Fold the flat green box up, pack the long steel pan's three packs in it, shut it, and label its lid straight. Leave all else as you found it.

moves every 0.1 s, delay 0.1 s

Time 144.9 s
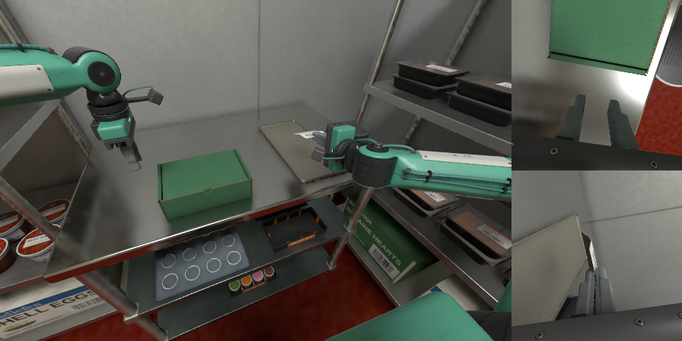C540 R543578380472522593494402521000e646556296 L426579349500600500536500407028e372517273 E482540

R444497480498498499500
R443496481498498499500e449480554
R443496481e444479552
R443495481499498500500e441481546
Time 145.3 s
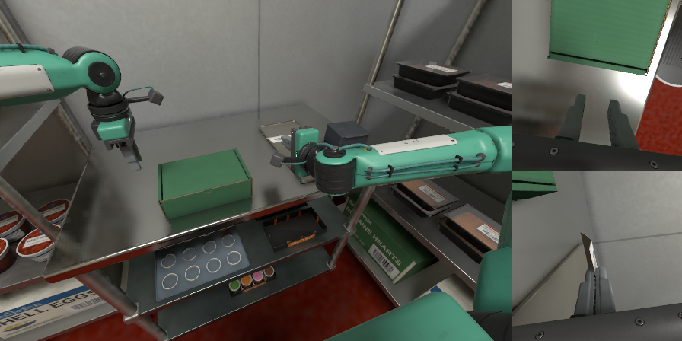C540 R519577373470524592493403523000e629547319 L426579349500600500536500407028e372517273 E482540

R444497480499498500500e438485541
R444499480499498500500e434487536
R444502479
R445505479
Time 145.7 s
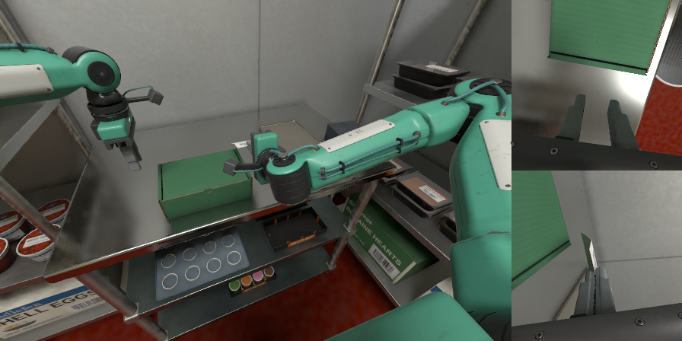C540 R495576365467525591492403524000e603539337 L426579349500600500536500407028e373517273 E482540

R446507478e427498521
R448507479e430494514
R459506483e444496507
R472504488
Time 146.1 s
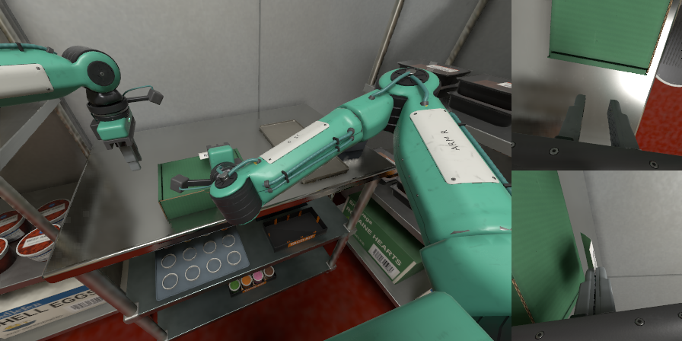C540 R472579357467525591492403524000e572538346 L426579349500600500536500407028e373517272 E482540

R486502493
hold
hold
hold
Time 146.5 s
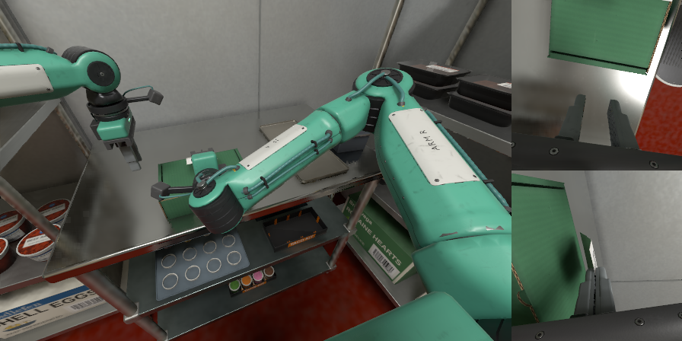C540 R467580355467525591492403524000e562538347 L426579349500600500536500407028e373517272 E482540

hold
hold
R501499500
R502499500
hold
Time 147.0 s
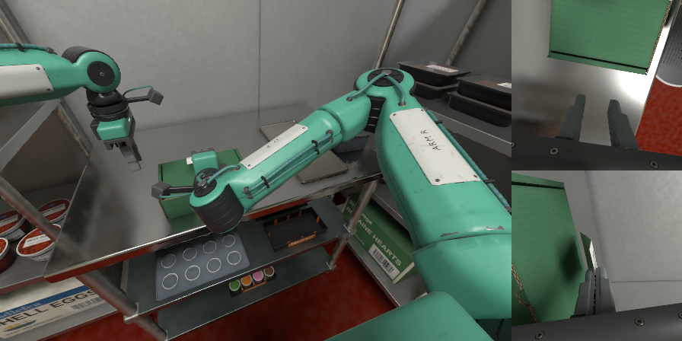C540 R467580355467525591492403524000e562538347 L426579349500600500536500407028e373517273 E482540

hold
hold
R501508499 L510499505
R501517499 L521499512
R501522498499500500500 L535499521500501500500e529500527
